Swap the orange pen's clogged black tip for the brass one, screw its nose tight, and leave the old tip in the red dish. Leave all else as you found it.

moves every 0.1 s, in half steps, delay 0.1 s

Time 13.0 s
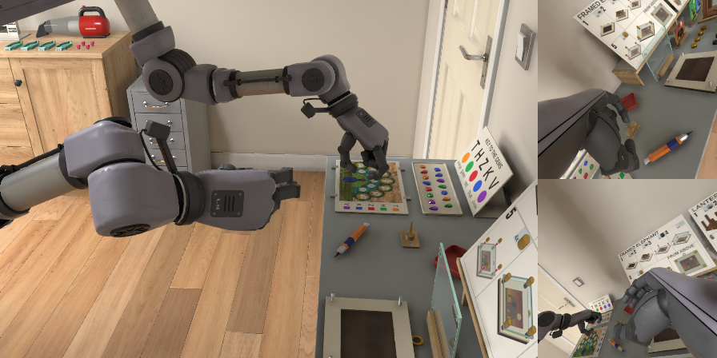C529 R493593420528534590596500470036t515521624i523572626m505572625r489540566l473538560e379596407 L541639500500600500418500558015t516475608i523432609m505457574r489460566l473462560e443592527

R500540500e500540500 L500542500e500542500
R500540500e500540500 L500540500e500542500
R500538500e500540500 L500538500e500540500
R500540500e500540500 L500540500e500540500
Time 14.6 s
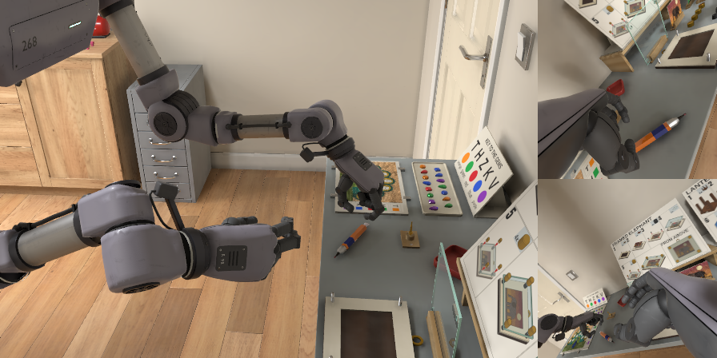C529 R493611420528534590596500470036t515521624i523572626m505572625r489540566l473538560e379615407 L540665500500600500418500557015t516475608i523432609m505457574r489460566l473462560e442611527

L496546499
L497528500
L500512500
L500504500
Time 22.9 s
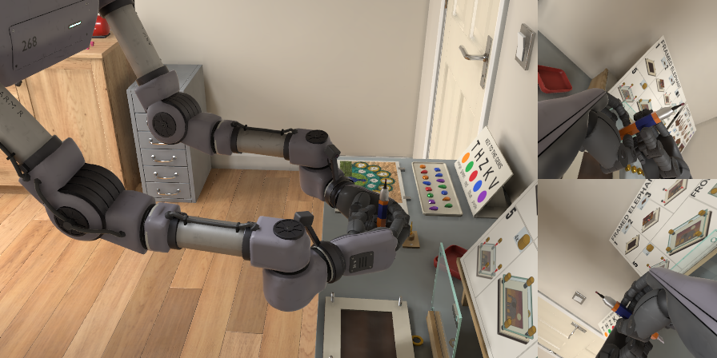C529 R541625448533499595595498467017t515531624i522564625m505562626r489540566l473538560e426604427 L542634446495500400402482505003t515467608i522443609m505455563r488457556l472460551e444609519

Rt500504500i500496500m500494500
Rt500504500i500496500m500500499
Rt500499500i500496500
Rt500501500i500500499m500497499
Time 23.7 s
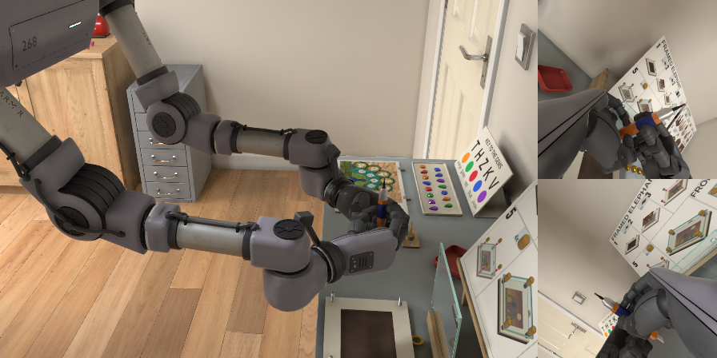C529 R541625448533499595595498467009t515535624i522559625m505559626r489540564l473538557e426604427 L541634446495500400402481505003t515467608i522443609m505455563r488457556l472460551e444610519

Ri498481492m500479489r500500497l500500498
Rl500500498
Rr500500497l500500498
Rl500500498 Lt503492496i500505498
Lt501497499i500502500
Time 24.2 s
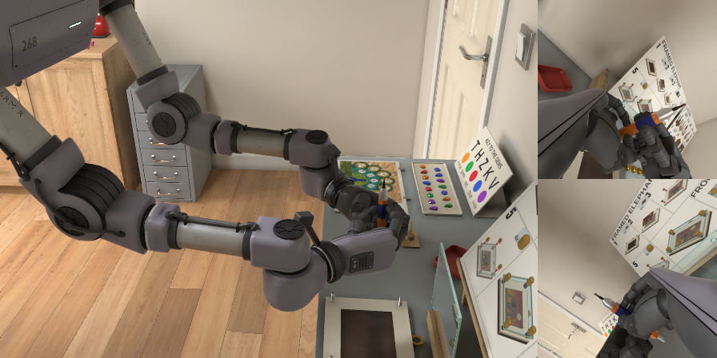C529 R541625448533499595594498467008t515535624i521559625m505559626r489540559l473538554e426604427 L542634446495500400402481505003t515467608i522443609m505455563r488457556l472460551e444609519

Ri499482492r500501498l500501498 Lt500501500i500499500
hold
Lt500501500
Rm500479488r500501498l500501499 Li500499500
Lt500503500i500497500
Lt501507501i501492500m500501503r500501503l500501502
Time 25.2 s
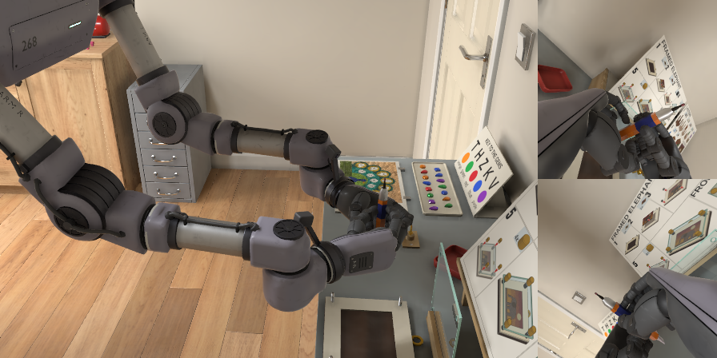C529 R541625448533499595595498467008t515535624i521559625m505558626r488543556l472540551e426604427 L542634446495500400402481505016t516476609i523434609m505455569r489460562l473462556e444609519

L501500523m500501504r500500503l500500503
L501496540501502496500m500501503
L504490551507506490500t500498500i500502500l500500501
L507476548515514476500i500502499
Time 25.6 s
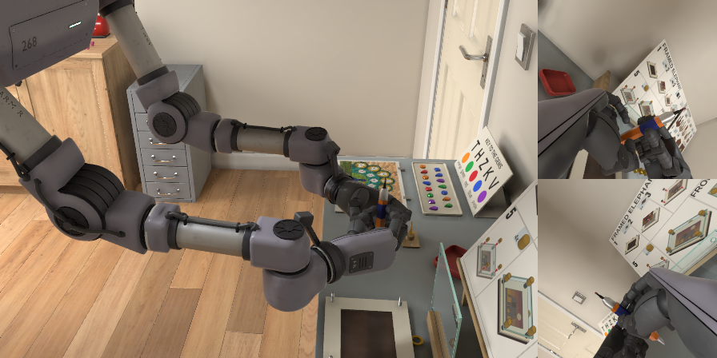C529 R541625447533499595595498467008t515535624i522559625m505558626r488543556l472540551e426604427 L542633453494501400402483506014t515474608i523434610m505457574r489460566l473463559e444611525

R501500501 L505462538525522460500t501496499i500504498m500500498r500500499l500500499
R503500503497498497500 L505454532530528448500t500501500i500501500m500499500r500500501l500499500
R503500508493494493500 L504452531533532443500t500498499i500502499m500500499r500500499
R505500515484490490500 L504452534534534441500t499500500i500498501m500500501r500500501l500500501
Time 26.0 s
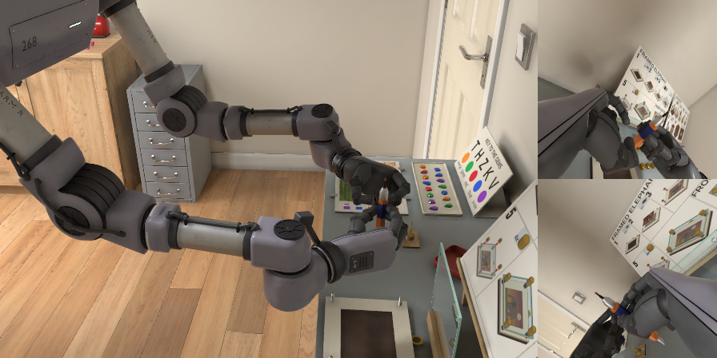C529 R541625448531500595595496469008t515535624i522559625m505558626r488543556l472540551e427603426 L542626461482524405403512522011t516472608i522437609m505456573r489460566l473462559e450609532

R509500520478488488500 L502454538534534441500
R510500524478486485500 L501458540533532443500
R509500525477486484500 L499462535533534443500
R509500525476486485500 L495470520533536443500
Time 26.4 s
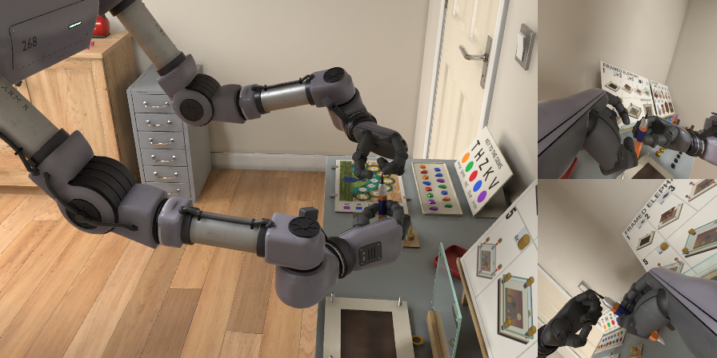C529 R542626454522514596596480481008t515535624i522559625m505558626r488543556l472540551e434598425 L542617471479561424429544555011t515471608i523435609m505457574r489460566l473462560e457605538

R509502522477486486500 L492476503531536441500
R506502517481488491500 L487480485531536441500
R503500511487492493500 L485484475531536441500
L487484476530536443500
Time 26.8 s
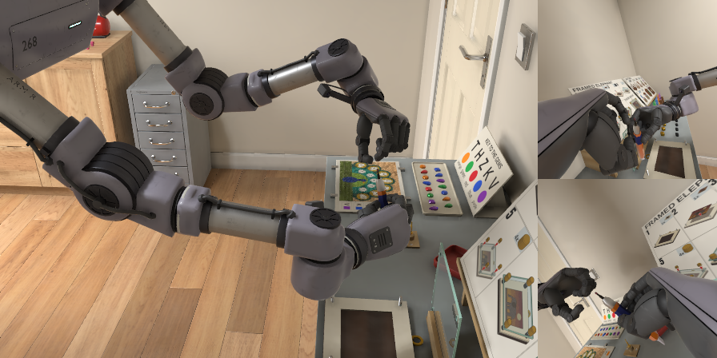C529 R544627458516525595595471492008t515535624i521559625m505558626r488543556l472540551e439593425 L541614470492582443465551579011t515471608i523435609m505457574r489460566l473462560e461602532

L490482479528538444500
L493476482528538447500
L493474485526536450500
L494480492520526461500
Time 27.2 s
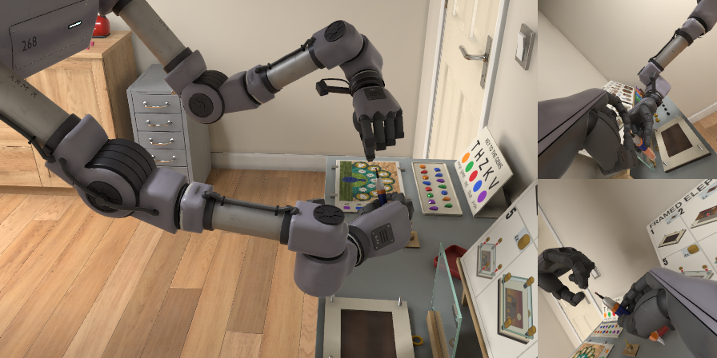C529 R544627458515526595595470493008t515535624i522559625m505558626r488543556l472540551e439593425 L539610467516591461509538592011t515471608i523435609m505457574r489460566l473462560e462599522

L496488496514516477500
L499494499507510490500
hold
hold
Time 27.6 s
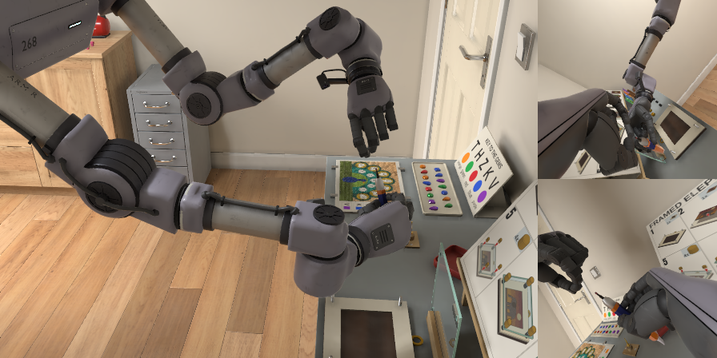C529 R544627458515526595595471493008t515535624i521559625m505558626r488543556l472540551e439593425 L539607466526591467525527593011t515471608i523435609m505457574r489460566l473462560e463598518

hold
L503504497503510497500t501499500i500501500
Rt505535482m500479487 L503510494507524493500t501496499i500503499m500500498r500500498l500500498
L507516490512544487500t500499500i500501500m500500501r500500499l500500499
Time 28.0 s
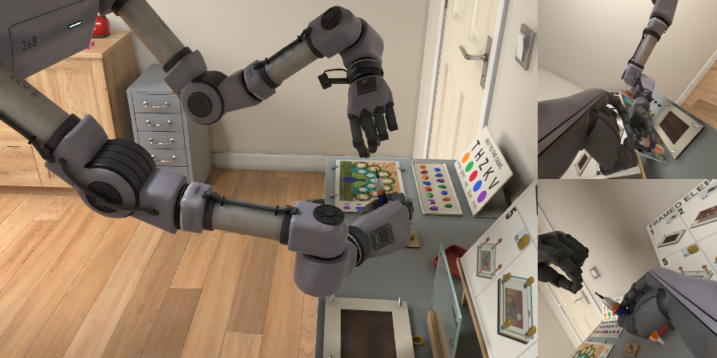C529 R543627458515526595595471493008t515535624i521559625m505558625r488543556l472540551e439593425 L539608466526591467530525592010t515471608i522436609m505457574r489460566l473462560e465597518

L510524487518562484500m500500501l500500501
L510528487518568481500m500500501r500500501l500500501
L508530486518570478500
L505530486518570478500
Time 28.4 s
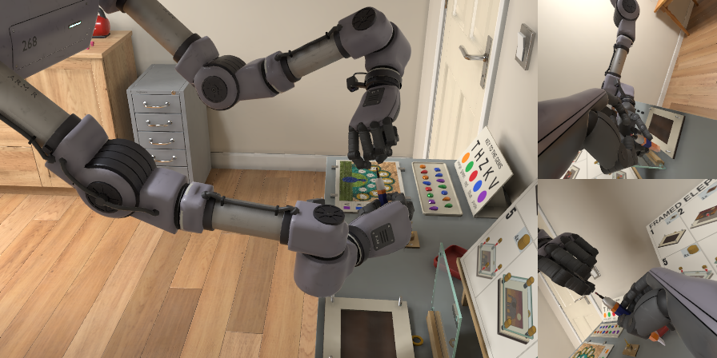C529 R544627458516526595595471493008t515535624i521559625m505558625r488543556l472540551e439593425 L541615463522592467575506566009t515470608i522436609m505456574r489460566l473462560e475583510

L504526490516566477500
L503522491516562477500
L501518493514554480500
L503514494510536487500
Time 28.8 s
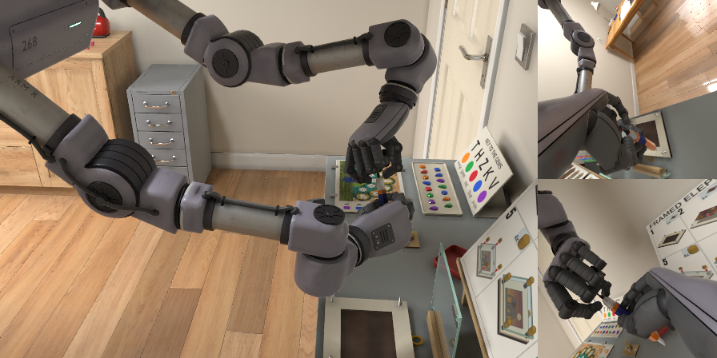C529 R544627458515526595595471493008t515535624i521559625m505558625r488543556l472540551e439593425 L542619461521592467595489529009t515470608i522436609m505456574r489460566l473462560e480569501

L503510497506516494500t500498500i500501500
L500506500503506497500t500495500i499505500
hold
Lt500501500i499505500
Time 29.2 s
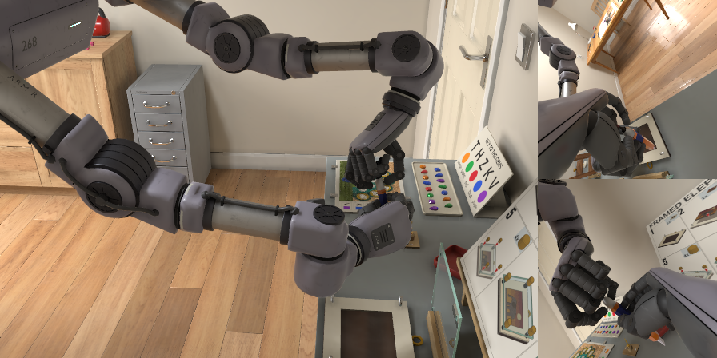C529 R544627458515526595595471493008t515535624i521559625m505558625r488543556l472540551e439593425 L542621461521592467597483516005t515468608i522439610m505456574r489460566l473462560e481566500

Li499505500
Li499505500
Lt501494498i500504498m500500499r500500499l500500499
L501500499t502488496i500507495m500500497r500500497l500500497
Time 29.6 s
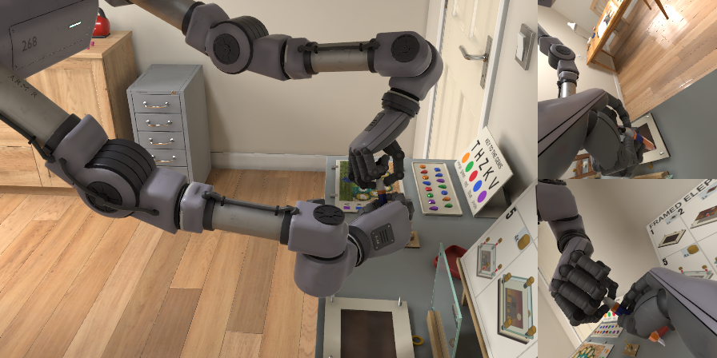C529 R544627458515526595595471493008t516535624i521559625m505558625r488543556l472540551e439593425 L542621461521592468597483516004t515469608i522444610m505456574r489460566l473462559e481566500

L501500499499494501500t502485494i499510493
L501498499490458513500i499510493m500500497r500500497
L503500500482422527500t501490497i499509495m500500497r500500497l500500498
Rt504535483i499483493 L504502501478406534500t502492497i499508496m500500497l500500498
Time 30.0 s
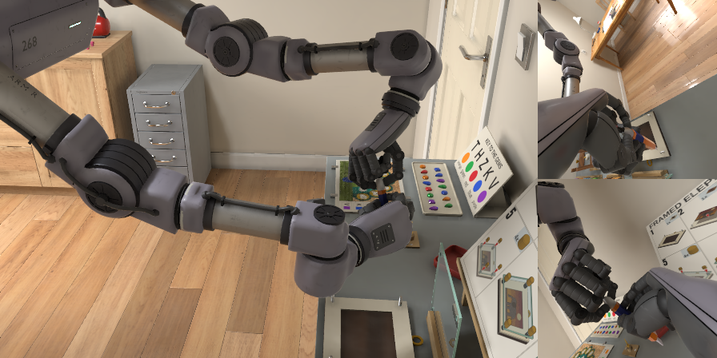C529 R544627458515526595595470493008t515535624i521559625m505558625r488543556l472540551e439593425 L542621460522592468589495545001t514466608i522443609m505456570r489460562l473462556e479574504

L504500501475402535500t503491497i499509495m500500497r500500497l500500498
L504500501477402533500t503489495i499511493m500500497r500499497l500500498
L503502503477402533500t503488494i499512492m500500497l500499498
L503502503477402533500t503486493i499514491m500500497r500499497l500499498
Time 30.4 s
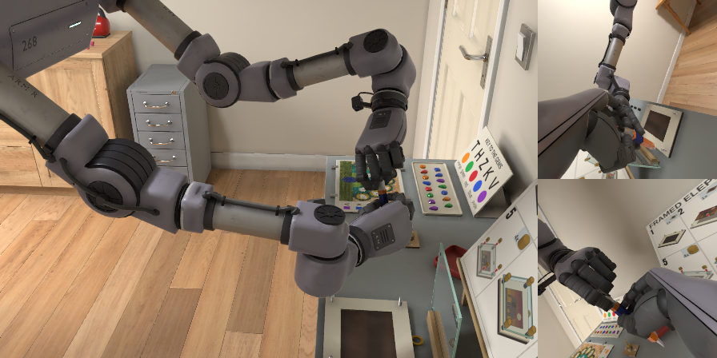C529 R544627458515526595595471493008t515535624i522559625m505558625r488543556l472540551e439593425 L543621460521593469542520588001t514466608i522443610m505456567r488459559l473462554e467593514

L503502503475400535500t504485493i499515491m500500497r500499498l500499498
L503502503477404533500m500499498r500499498
L502502504478410529500t503489495i499511493
L500500503486442517500t501496499i500504498m500500501r500500501
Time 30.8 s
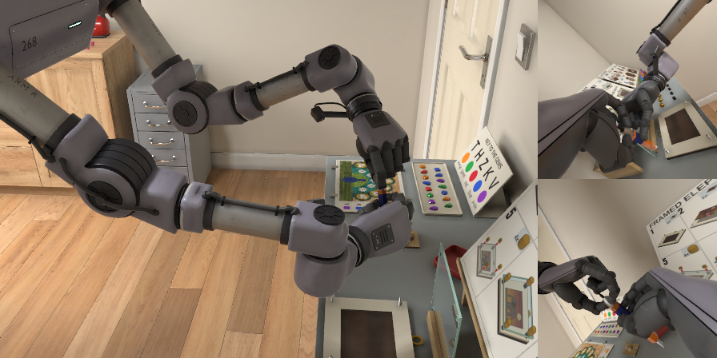C529 R544627458515526595595471493008t516535624i522559625m505558625r488543556l472540551e439593425 L543621461520592467467538586002t514466608i522443610m505456564r488458556l473461552e449605512

R500500500 L501500501499488501500t500501500i500500499r500501501l500500501
L503500500511536486500i500499500
L501500499518576473500t500501500i500499500
L500500497520594467500t500501500i500498500
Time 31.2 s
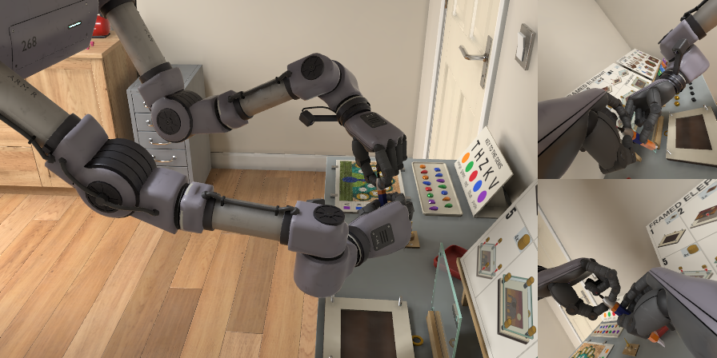C529 R544627458515526595595471493008t515535624i522559625m505558625r488543556l472540551e439593425 L543621461521592468471537588004t514468608i522442610m505456565r488459557l473461553e454603514

L500498497522598466500t500503500i500497500
L497498497522598466500t500503499
L499498499523598467500
L499498499523598467500i500498500m500500502r500500501l500501501
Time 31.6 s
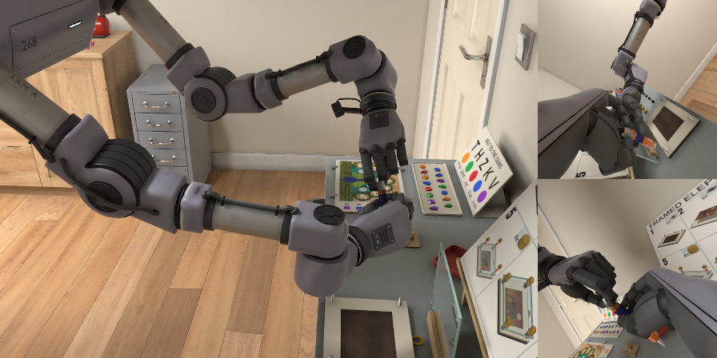C529 R544627458516526595595471493008t515535624i522559625m505558625r488543556l472540551e439593425 L543621461522592467545520587008t514471608i522439610m505456565r488459557l473461553e471589512

L496498499523600467500t501499501m500501505r500501505l500501504
L494500500523598467500t501498501m500500506r500501506l500501505
L494498500523594467500t501498501i500502500m500500508r500501507l500500506
L496498499515558481500t501495500i500505500r500500505
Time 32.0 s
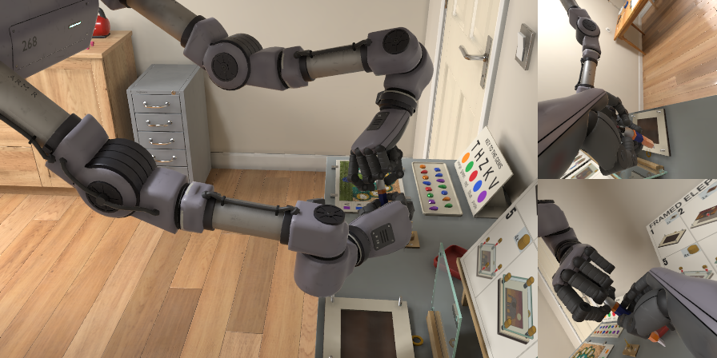C529 R544627458516526595595471493008t515535624i522559625m505558625r488543556l472540551e439593425 L543621460522592467594490533008t515470608i522438610m505457570r489460562l473462557e480569501

L499500499506512497500i500505500m500500503l500500502
L501500501493462513500t500501500i499505500
L501500501484424526500t500501499i500501499
L501502501480408533500t501495497i500506496m500500498r500500499l500500499
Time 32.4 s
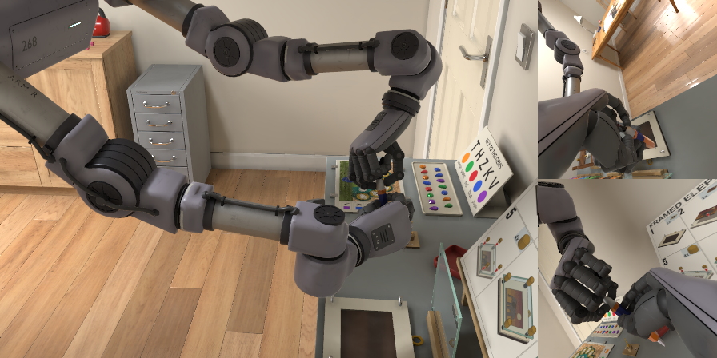C529 R544627458515526595595470493008t515535624i521559625m505558625r488543556l472540551e439593425 L543621460522592468589495546004t515469609i522443610m505457574r489460566l473462560e479574505

L503500500477404536500t502487494i499510493m500500497r500500497l500500497
L503500500475402535500t503484493i499513492m500500497
L503500503475402535500m500500497r500500497
L500500503475404535500t503485494i499514492m500500497r500500497l500500498
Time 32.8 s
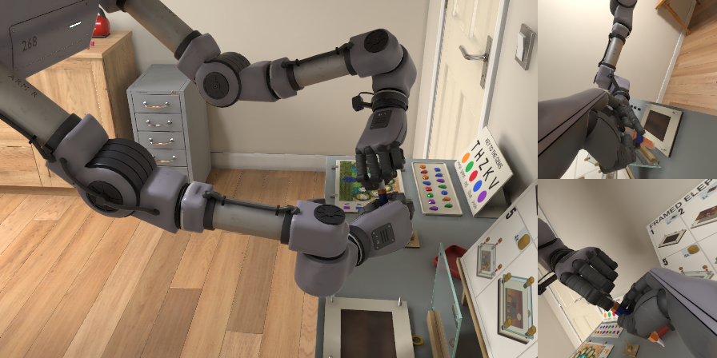C529 R544627458515526595595471493008t515535624i521559625m505558625r488543556l472540551e439593425 L543621461521593468533524591002t515466607i522443609m505456571r489460563l473462557e467593514

Rt503534483m500479487 L502500504477402533500m500500497l500500498
L500502503477402533500i499515491m500500497r500500497l500500498
L500502503477406530500t502489495i499512493
L500500503486442517500t501496499i500504498m500500501r500500501l500500501
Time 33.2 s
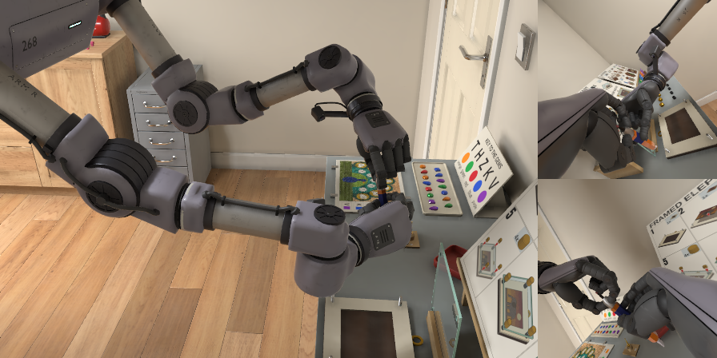C529 R544627458515526595595471493008t515535624i521559625m505558625r488543556l472540551e439593425 L543621461520592467466538586001t514466608i522443610m505456567r489460560l473462555e449605512

L501498501497488503500t500501500i500500499
L503498500511538486500i500499500
L500500497519576471500t501501500i500499500
L500498497520594467500t500501500i500499500
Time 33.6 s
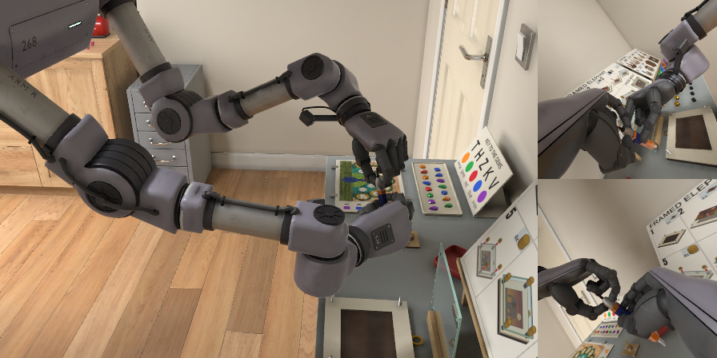C529 R544627458516526595595471493008t515535624i521559625m505558625r488543556l472540551e439593425 L543621461522592468481536591004t514468608i522442610m505456569r489460561l473462556e454603514

L500498497520596467500t500503500i500497500
L500498497522600466500t500503499
L497498497523600467500
L496498499523600467500t501500500i500498500m500500502r500500502l500500501
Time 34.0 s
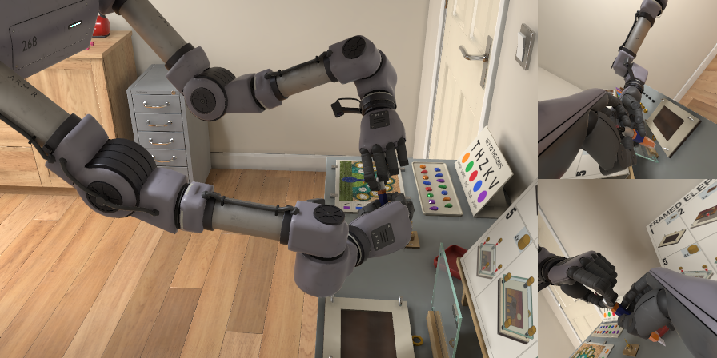C529 R544627458516526595595471493008t515535624i521559625m505558625r488543556l472540551e439593425 L543621461522592468546519587008t514471608i522439610m505456569r489460561l473462556e472588512

L496498499523598467500t501499501m500500504r500500503l500500502
L496498499523598467500m500500504r500500503l500500503
L496498499522592468500t501498500i500503499m500500504r500500503
L496498499515558481500t500495500i499505500m500500502
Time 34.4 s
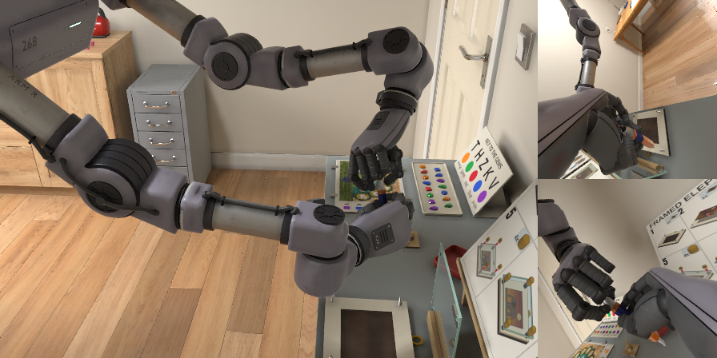C529 R544627458516526595595471493008t515535624i521559625m505558625r488543556l472540551e439593425 L543621460522592467594490534008t515470608i522438610m505457573r489460564l473462559e481569502

Lt500495500i499505500
Lt500499500i500505500
Lt501499499i500503498
L499500499t502493496i500508495m500500497r500500498l500500498
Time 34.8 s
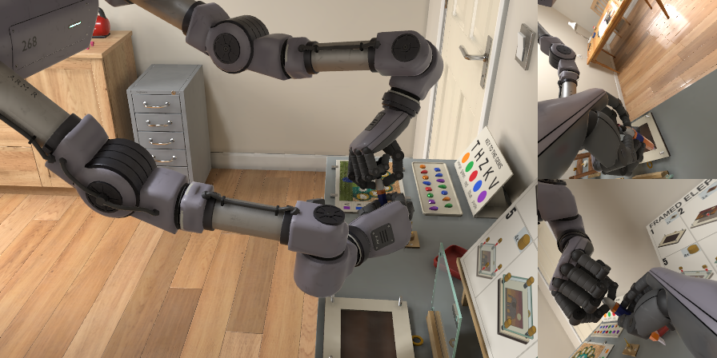C529 R544627458515526595595471493008t515535624i521559625m505558625r488543556l472540551e439593425 L542621461521592468597484517003t515468609i522443610m505457574r489460566l473462559e481566500

Lt502486493i499511492r500500497
Lt501489495i499509495m500500497l500500497
L500500500499494501500m500500497r500500497
L503500500490460513500t502491497i499508496m500500497r500500497l500500498
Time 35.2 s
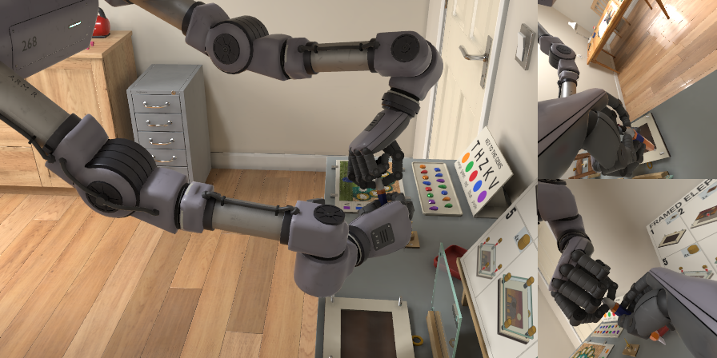C529 R544627458515526595595470493008t515535624i521559625m505558625r488543556l472540551e439593425 L542621460521592468597484517002t515467608i522443609m505456571r489460563l473462557e481567500

L503500500484424526500t502492497m500500497l500500498
L503500503478410532500i499507496m500500497r500500497l500500498
L504500501477404533500i499508496m500500497l500499498
L504500501477406533500m500500497r500499497l500499498
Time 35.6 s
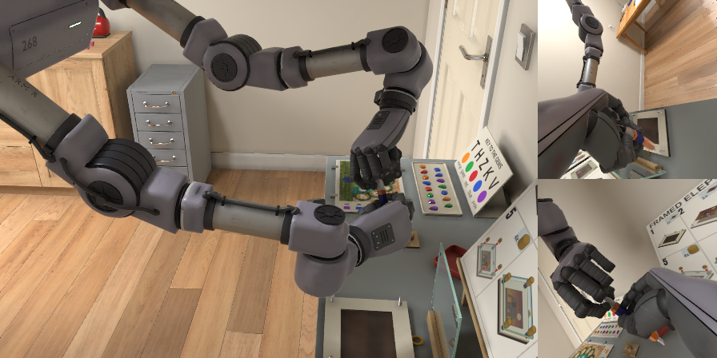C529 R544627458515526595595471493008t515535624i521559625m505558625r488543556l472540551e439593425 L543621460522592468574506567002t514466608i522443609m505456567r489460560l473462554e475584510

L503500503477406533500
L502502504477404533500t502493497i499507496m500499498r500499498l500499498
L500502503477406530500m500499498r500499498
L501502501477404533500
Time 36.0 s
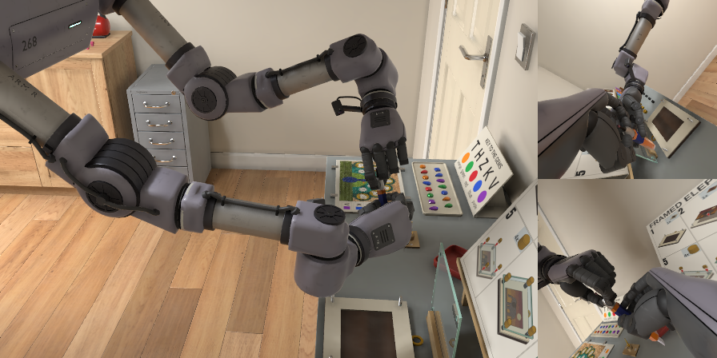C529 R544627458515526595595471493008t515535624i521559625m505558625r488543556l472540551e439593425 L543621461521593468508531595002t514467608i522443610m505456564r488459557l472461552e459600515

L501502501479414530500t502495498i500505497
L501500501486444517500t501498499i500502499r500500501
L501500501496486502500t500501500i500499500m500500501
L500500500508536486500
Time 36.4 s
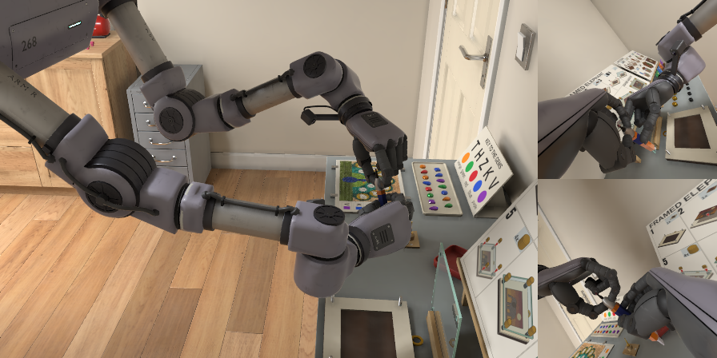C529 R543627458515526595595471493008t515535624i521559625m505558625r488543556l472540551e439593425 L543621461521592467458539582003t514467608i522443610m505455563r488458557l472461551e449605512

L500500497518574473500t500501500i500499500
L501498499523592467500t500501500i500499500
L500498497523596467500t500503500i500497500
L497498497520596467500
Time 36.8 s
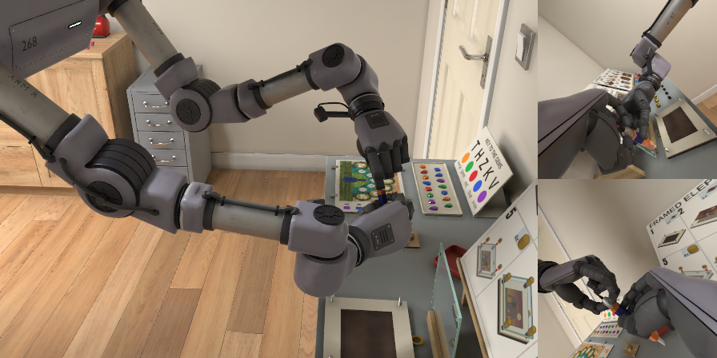C529 R544627458516526595595471493008t515535624i521559625m505558625r488543556l472540551e439593425 L543621461522592468513529595006t514469608i522441610m505455564r488458557l472461551e464596515

L497500500520596467500
L497500500522594468500i500498500m500501502r500501501l500501502
L497498497523596467500t501499500m500501505r500501505l500501504
L496498499523594467500m500500506r500502506l500501505
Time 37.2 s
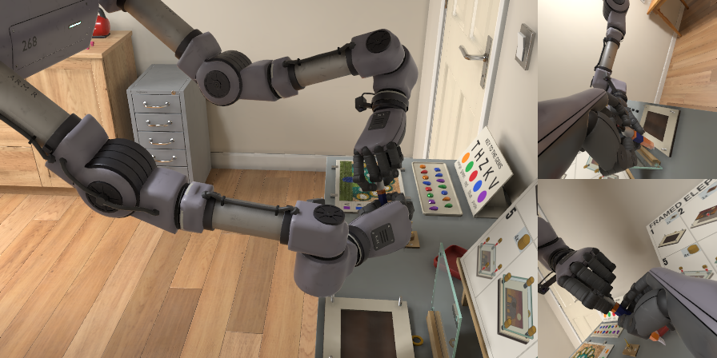C529 R544627458516526595595471493008t515535624i521559625m505558625r488543556l472540551e439593425 L543621460522592467577504563009t514471608i522438610m505456565r488459557l473461552e478578507

L496498502522588471500t501497500i500502500m500500508r500501508l500501506
L497500500515554484500t501494500i500505500
L499498499507514496500t500495500
L500500500495464511500t500499500i500505500l500500501
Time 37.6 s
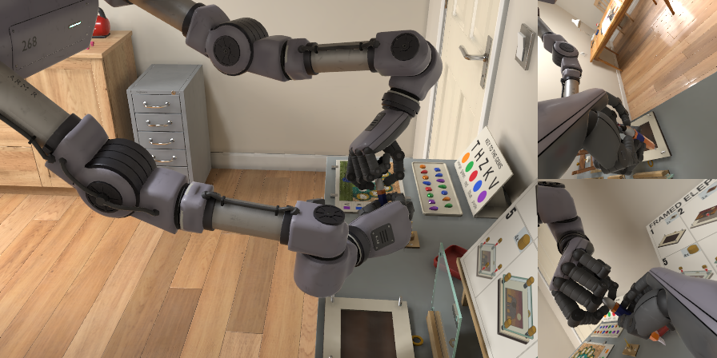C529 R544627458515526595595470493008t515535624i521558625m505558625r488543556l472540551e439593425 L542621460521592467597484518004t516467608i522441610m505456574r489460566l473462559e481566500

L501500501484426526500t500500499i500501499r500500499
L503500503480410533500t501497498i500503497m500500497r500500497l500500498
L503500503477408533500t502494497i500504496
L503500500477404533500m500500497r500500497l500500497
